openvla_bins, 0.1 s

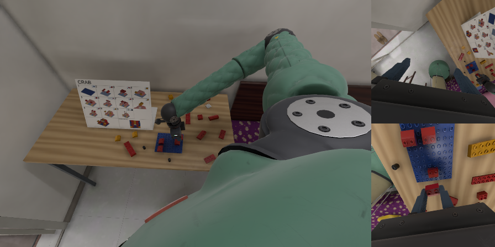R -35 70 851, 15 56 81, -5 -82 57, 30. L -675 -65 331, 0 58 82, 78 -51 37, 110. Head -39 54. Camera 1551, 1 -58 -82

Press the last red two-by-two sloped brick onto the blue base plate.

123 142 132 128 131 133 1 128 128 128 128 128 128 255 128 128
